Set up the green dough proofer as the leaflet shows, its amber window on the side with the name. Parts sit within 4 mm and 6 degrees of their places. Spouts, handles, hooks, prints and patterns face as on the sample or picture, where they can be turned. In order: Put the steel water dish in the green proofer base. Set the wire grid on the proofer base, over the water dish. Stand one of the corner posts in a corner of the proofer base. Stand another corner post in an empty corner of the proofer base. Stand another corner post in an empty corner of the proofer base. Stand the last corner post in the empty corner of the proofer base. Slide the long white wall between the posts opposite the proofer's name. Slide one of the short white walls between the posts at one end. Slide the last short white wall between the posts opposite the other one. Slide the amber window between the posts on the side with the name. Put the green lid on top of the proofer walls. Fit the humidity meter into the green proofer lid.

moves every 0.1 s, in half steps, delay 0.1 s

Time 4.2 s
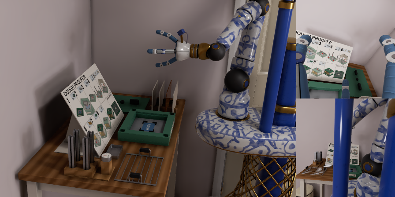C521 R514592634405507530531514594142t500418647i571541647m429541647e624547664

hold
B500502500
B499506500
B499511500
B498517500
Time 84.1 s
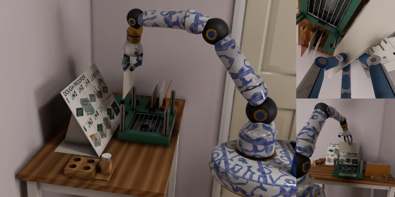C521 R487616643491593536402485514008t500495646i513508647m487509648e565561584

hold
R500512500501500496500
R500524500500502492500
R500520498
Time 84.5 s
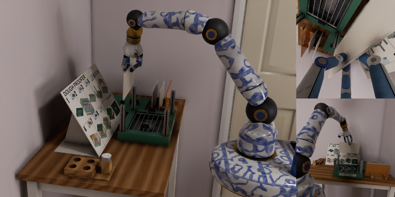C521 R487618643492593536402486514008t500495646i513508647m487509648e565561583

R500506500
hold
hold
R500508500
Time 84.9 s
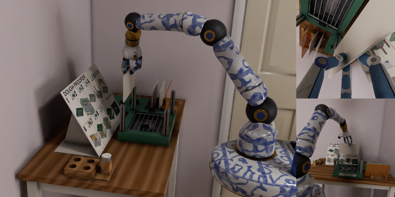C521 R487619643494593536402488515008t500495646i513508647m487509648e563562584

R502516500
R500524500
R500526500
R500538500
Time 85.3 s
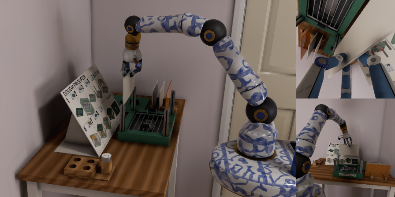C521 R487623643494593536402488515008t500495646i513508647m487509648e563562583

R500548500
R500556502
R500554502
R500548500
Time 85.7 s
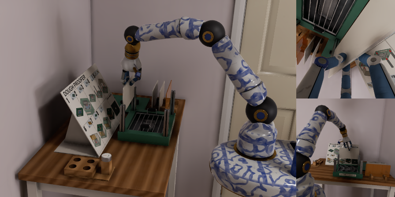C521 R487634644494593536402488515008t500495646i513508647m487509648e562563584

R500536500502500500500
R500520500
R500506500500500500500
hold
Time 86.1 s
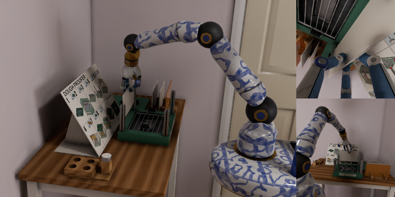C521 R487641644495593537402488515008t500495646i513508647m487509648e560564584

hold
R502514498
R502530498
R500538498
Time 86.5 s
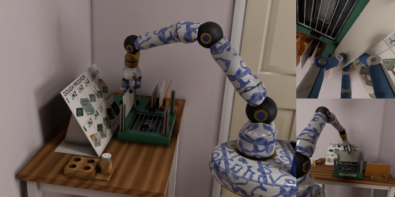C521 R487643643495593537402488515008t500495646i513508647m487509648e560564584

R500536500
R502528500
R502522500
hold
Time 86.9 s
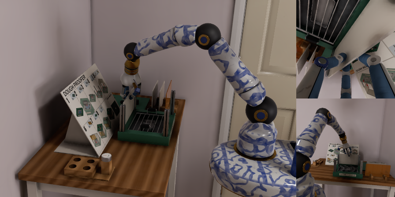C521 R487650644495593537402488515008t500495646i513508647m487509648e559566584

hold
R500498500
hold
Rt500500498i507504500m493504500
Rt500492499i506504499m494504499
Ri506503499m494503499
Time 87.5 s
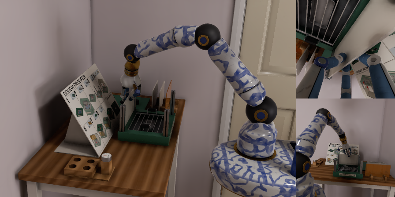C521 R487651643495593537402488515010t500494646i514509647m487509648e558566584

Rt500491500i507503499m493503499
Rt500497501i509504500m492504500
Rt500500501i509505500m491504500
Rt500502501i509505500m491504500
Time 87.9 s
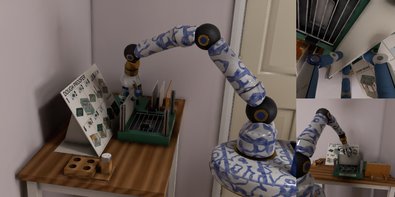C521 R487651643495593537402488515029t500485645i522513646m478514647e558566584

hold
Ri503501500m496502500
R500500500
hold
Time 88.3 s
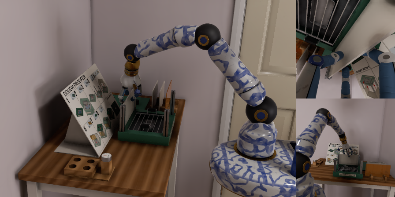C521 R487651643495593537402488515040t500487646i531518646m469518647e558566584

hold
R500482500
R498464500
R500448500
R500446500
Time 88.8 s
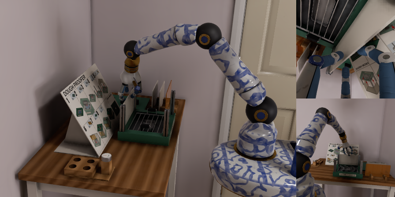C521 R487646643494593537402488515040t500487646i531518646m469518647e559565584

R500450500
R500460502
R500478502
hold
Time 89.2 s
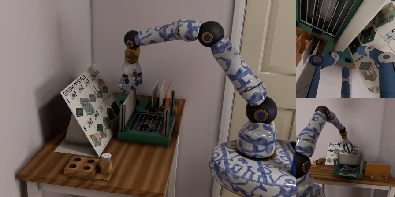C521 R487636644494593537402488515040t500487646i531518646m469518647e561563583

hold
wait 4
R500502500
hold
hold
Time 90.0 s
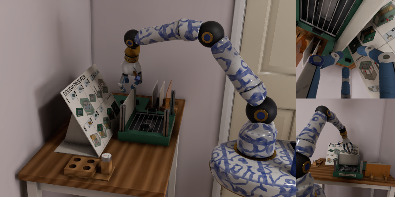C521 R487636644495593537402488515040t500487646i531518646m469518647e561564583

hold
hold
R503498504500506502500
R508498509499516506500
R514498518500528508500
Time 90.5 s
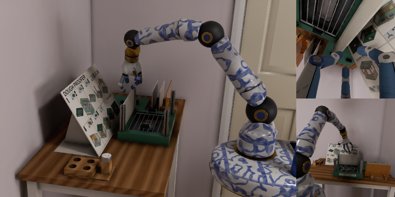C521 R487636644495593537402487518040t500487646i531518646m469518647e561564583

R519498525498540511500e505500513
R523498532499552515500e508500519
R530496539498562519500e510500520
R535496542498570523500e510500520
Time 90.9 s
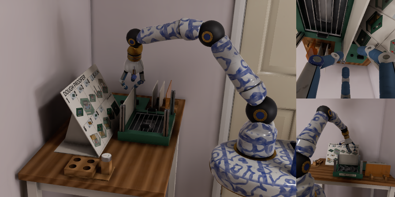C521 R492636650498593537415479548040t500487646i531518646m469518647e562563586

R539494545499578525500e512500522
R545494550501586524500e511500524
R549494552501592526500e513500526
R551496553503596528500e515500526
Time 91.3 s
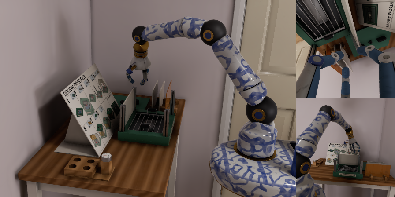C521 R501635660503593537461467586040t500487646i531518646m469518647e564563590

R555494552506600529500e515500526
R557494552506602529500e517498525
R559494552508602529500e517500525
R558494548508600529500e519500523
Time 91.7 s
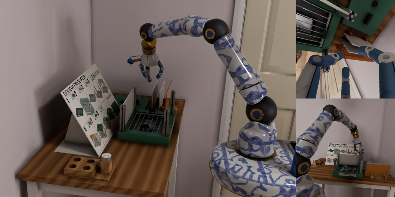C521 R513634671509593535535464586040t500487646i531518646m469518647e568563596

R558494544509596527500e518500521
R557494540511592524500e518500521
R554494536511586522500e518500519
R549494533510578520500e518500517
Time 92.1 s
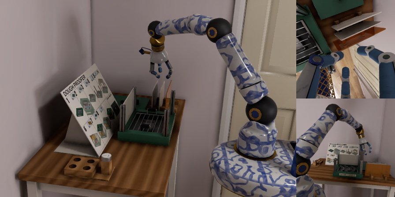C521 R525633680515593533587472540040t500487646i531518646m469518647e572563601

R544494528510568518500e515500513
R537496523509558515500e513500512
R530496517509548513500e510500510
R523498514506538509500e507500507
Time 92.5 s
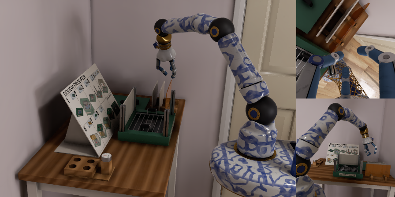C521 R534632685518593532598483493040t500487646i531518646m469518647e575563604

R516498509505524505500e505500505
R509498504502512502500
hold
R500500500
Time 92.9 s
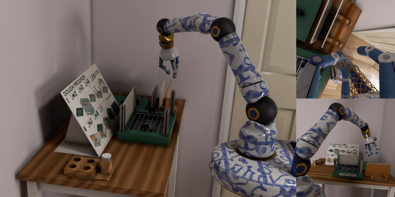C521 R537631687520593531597487477040t500487646i531518646m469518647e576563605

R500500500500500500500
hold
B502498500
B509492500
B519482500
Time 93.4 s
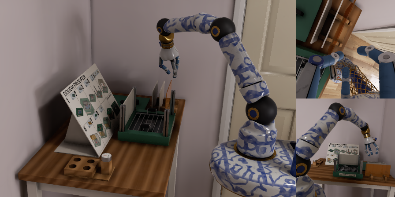C521 R537631687520593531596487477040t500487646i531518646m469518647e576563606

B528472500
B534467500
B535467500
B530471500
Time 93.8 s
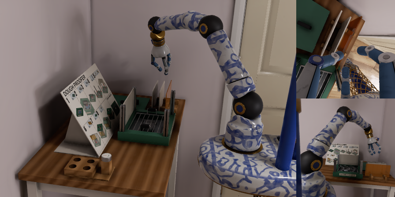C521 R525632700520593531597487477040t500487646i531518646m469518647e566563617

B521479500
B511490500
hold
hold
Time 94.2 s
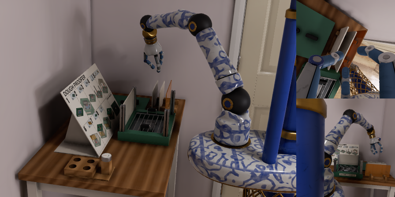C521 R518632708520593531596487477040t500487646i531518646m469518647e558563627

hold
hold
hold
hold
R502518500t500493500i491495500m509495500
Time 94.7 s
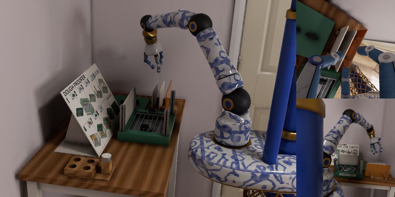C521 R518631708520593531596487477040t500487646i531518646m469518647e558563626

R502538500t500488500
R502556500t500490500
R504568499
R504574499
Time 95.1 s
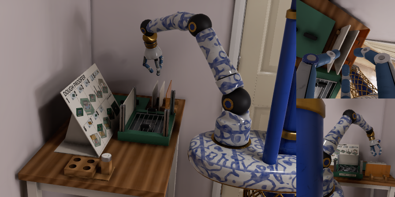C521 R519639708520593531596487477035t500477646i523513646m477513647e557564627

R502570500
R502562500
R500552500
R496540501
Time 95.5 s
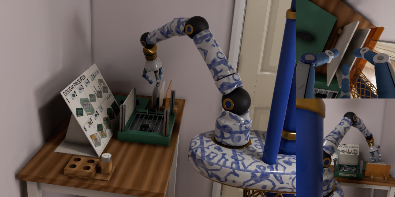C521 R519653708520593531596487477034t500475646i522513646m478513647e554567629

R494532499
R494516499
R498506500
R500500500
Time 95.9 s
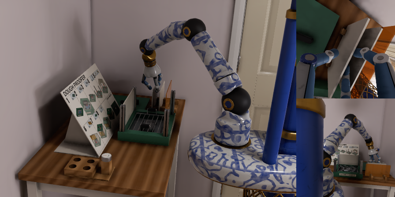C521 R518660708520593531596487477034t500475646i522513646m478513647e552569630

hold
hold
hold
Rt500510501i494497501m506496501
Rt500511500
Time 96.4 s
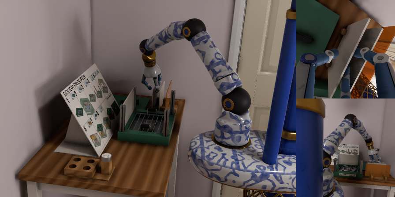C521 R518660708520593531596487477034t500475646i522513646m478513647e552569630

Rt500512499i493496501m507496500
Rt500515496i493496499m507496499
Rt500513496i495497499
Rt500511496
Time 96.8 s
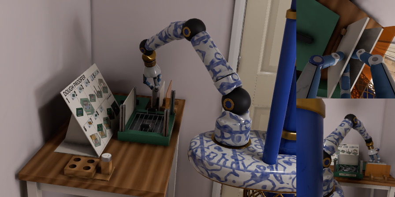C521 R518660708520593531596487477013t500490646i515509647m485509647e552569630

Rt500514494i496496499m505496498
Rt500517492i494493498m506493497
Ri492490496m508490495
Ri492486494m509486493
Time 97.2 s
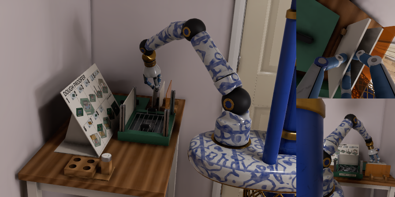C521 R518660708520593531596487477010t500496645i513511648m487511648e552569630

Rt500514491i492483492m508483492
Ri492483492m508483492
R500496500
R500480500
